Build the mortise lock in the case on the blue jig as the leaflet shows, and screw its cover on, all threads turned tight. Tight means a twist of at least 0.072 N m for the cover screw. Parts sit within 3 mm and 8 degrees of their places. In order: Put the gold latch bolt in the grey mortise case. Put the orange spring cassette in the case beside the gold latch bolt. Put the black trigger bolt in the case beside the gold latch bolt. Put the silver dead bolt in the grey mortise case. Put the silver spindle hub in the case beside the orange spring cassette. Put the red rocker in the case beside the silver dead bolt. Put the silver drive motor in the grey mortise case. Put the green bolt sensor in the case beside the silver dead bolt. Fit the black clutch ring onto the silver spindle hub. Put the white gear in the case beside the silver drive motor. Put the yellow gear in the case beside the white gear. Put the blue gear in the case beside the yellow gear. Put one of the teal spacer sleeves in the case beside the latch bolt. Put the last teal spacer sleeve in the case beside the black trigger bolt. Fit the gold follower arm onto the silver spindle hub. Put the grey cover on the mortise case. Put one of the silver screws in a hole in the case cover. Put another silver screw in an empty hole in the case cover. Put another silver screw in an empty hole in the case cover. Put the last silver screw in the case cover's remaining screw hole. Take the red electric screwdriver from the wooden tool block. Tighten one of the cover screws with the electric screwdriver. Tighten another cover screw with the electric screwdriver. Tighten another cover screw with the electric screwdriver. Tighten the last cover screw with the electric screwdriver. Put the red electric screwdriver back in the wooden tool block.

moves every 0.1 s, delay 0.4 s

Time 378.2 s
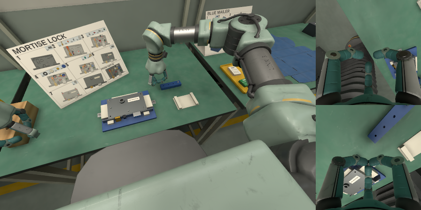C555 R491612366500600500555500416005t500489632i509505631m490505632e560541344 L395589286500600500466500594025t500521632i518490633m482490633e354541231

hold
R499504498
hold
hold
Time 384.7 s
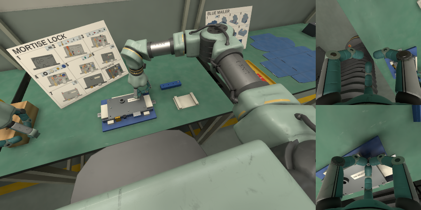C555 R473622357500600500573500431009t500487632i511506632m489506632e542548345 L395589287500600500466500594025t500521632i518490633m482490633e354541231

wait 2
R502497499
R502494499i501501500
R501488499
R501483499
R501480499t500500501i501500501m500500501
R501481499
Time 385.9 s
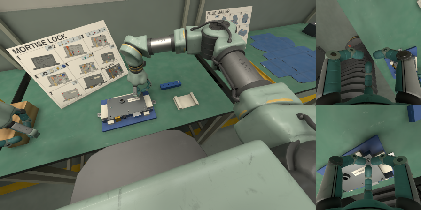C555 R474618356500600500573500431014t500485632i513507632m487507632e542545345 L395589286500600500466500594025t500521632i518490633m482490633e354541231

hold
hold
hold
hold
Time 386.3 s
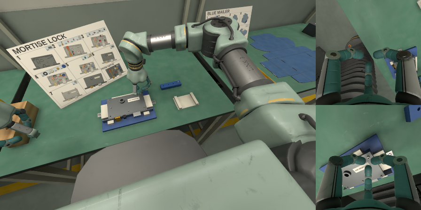C555 R474616357500600500573500431015t500484633i513507633m487507633e542543345 L395589286500600500466500594025t500521632i518490633m482490633e354541231

hold
R504494500
R510490503
R528487512
R548488522501499500500
R567492531
R578495536
R583497538
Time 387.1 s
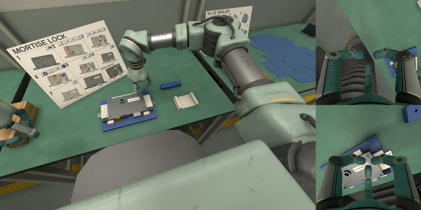C555 R476614357500600500573500431015t500484633i513507633m487507633e544542345 L395589286500600500466500594025t500521632i518490633m482490633e354541231

R585499539
R584503538
R581509537
R566521529
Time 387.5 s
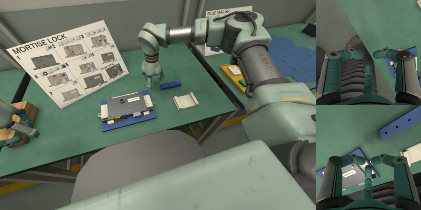C555 R496612368500600501573501432015t500484633i513507633m487507633e561540344 L395589286500600500467500594025t500521632i518490633m482490633e354541231

R549531521
R529532512
R515525505
R506513502
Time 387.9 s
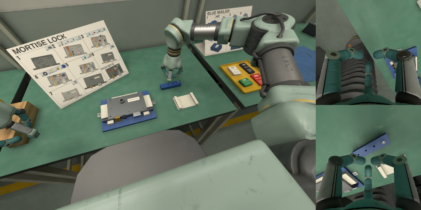C555 R516613378499600500573501432015t500484633i513507633m487507633e574540341 L395589286500600500466500594025t500521632i518490633m482490633e354541231

hold
hold
hold
hold
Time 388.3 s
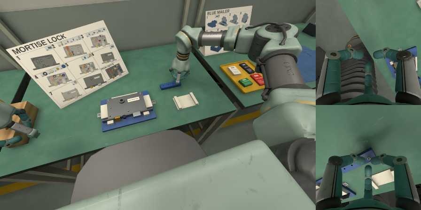C555 R526622382500600500573500432015t500484633i513507633m487507633e580545340 L395589286500600500466500594025t500521632i518490633m482490633e354541231

hold
R500499499
R499499499
hold
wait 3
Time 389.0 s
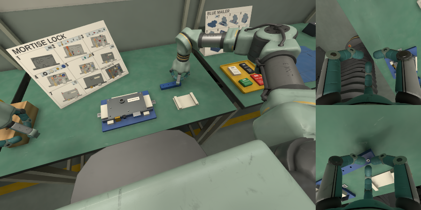C555 R526623382500600500573501432015t500484633i513507633m487507633e580546340 L395589286500600500466500594025t500521632i518490633m482490633e354541231

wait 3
R501500499
R501502498
R501503498
R501504498
R501505499
R501506499
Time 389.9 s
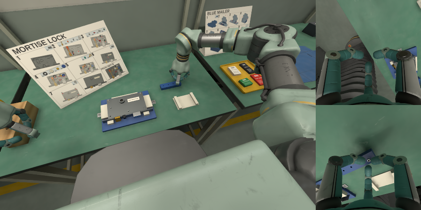C555 R526624382500600501573501432015t500484633i513507633m487507633e580546340 L395589286500600500466500594025t500521632i518490633m482490633e354541231

R501506499
R501506499
R501505499
R501503499500499500500
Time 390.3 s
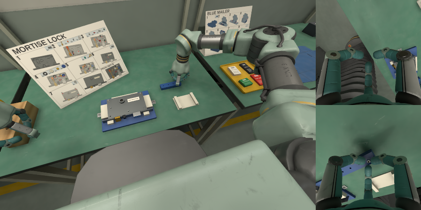C555 R526625382500600501573501432015t500484633i513507633m487507633e580547340 L395589286500600500466500594025t500521632i518490633m482490633e354541231

R501499499500500500500
Ri501501500m500501500
hold
hold
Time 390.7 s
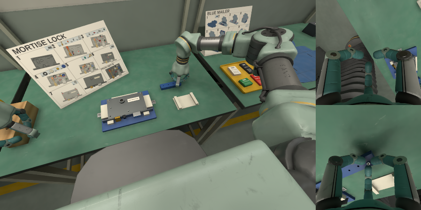C555 R526627382500600501573501432014t500484632i513507632m487507632e580548340 L395589286500600500466500594025t500521632i518490633m482490633e354541231

hold
Rm499500501
Rt500502501i499499501m501499501
R500499499t500505500i496498500m504498500
R500500499500499500500m504497500
R500501499t500505500i495497500m504497500
Rt500504500i496497500m504497500
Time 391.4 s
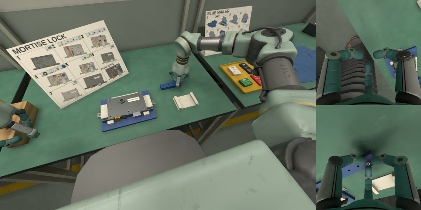C555 R526627382500600500573500432015t500484632i514508632m487508632e580548340 L395589286500600500467500594025t500521632i518490633m482490633e354541231

R501501499t500500499i499499499m501499499
R501502499t500502497i496498496m504498496
hold
hold
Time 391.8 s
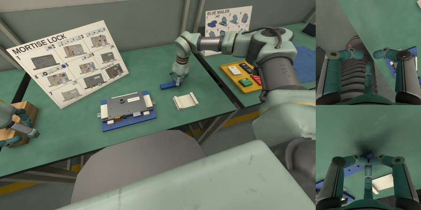C555 R526627382500600500574500432006t500489633i510506633m491505633e580548340 L395589287500600500466500594025t500521632i518490633m482490633e354541231

Rt500502499i497498498m503499498
hold
hold
hold
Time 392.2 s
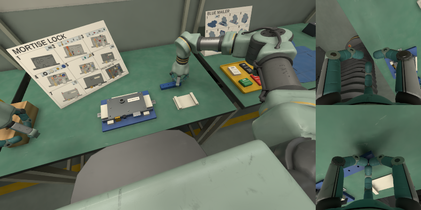C555 R526627382500600500574500433005t500490631i509506631m491505631e579548340 L395589287500600500466500594025t500521632i518490633m482490633e354541231

R501501499
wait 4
R501495499
R500487498
R495469495
R487453490
R469454477
R451465464
R437481454
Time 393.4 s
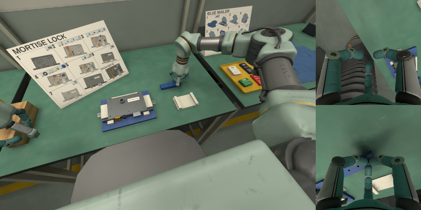C555 R526626382500600500574500433005t500489632i509505631m491505631e580546340 L395589286500600500466500594025t500521632i518490633m482490633e354541231

R429491450
R427496448
R427498447
R427498446
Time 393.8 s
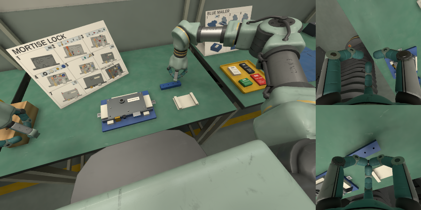C555 R517614376500600501574501433005t500489632i509505631m491505631e575540341 L395589286500600500466500594025t500521632i518490633m482490633e354541231

R427498446
R427499446m502498499
R427499447
R427499447
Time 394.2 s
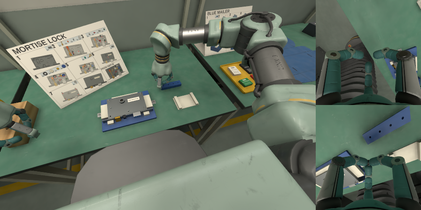C555 R496613361500600501574500433005t500489632i509505631m491505631e561540344 L395589286500600500466500594025t500521632i518490633m482490633e354541231

R427499447
R427500447
R429501448
R437507454
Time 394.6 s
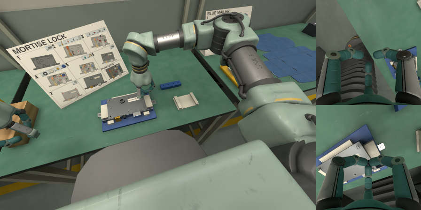C555 R474612345500600501574500433005t500489632i509505631m491505632e540541345 L395589286500600500466500594025t500521632i518490633m482490633e354541231

R449513461
R467515474
R482514485
hold
